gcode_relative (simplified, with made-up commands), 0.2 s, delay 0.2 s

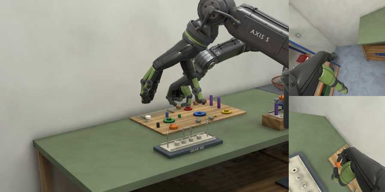R 508 -228 978, 3 1 -100, 96 -28 2, 9, tips 18 30 107, 17 65 108, 6 43 74, -10 40 66, -22 39 59. L 313 475 1224, 0 0 -100, -100 0 0, 96, tips 15 12 123, 21 -106 124, 4 -106 125, -13 -107 122, -28 -104 102. Base. Camera 6 1472 1517, 34 -90 -26, -94 -34 -6

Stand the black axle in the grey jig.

T1 G91 G1 X19.2 Y-41.3 Z0.6 A0.0 B0.1 C-2.6 S9.5
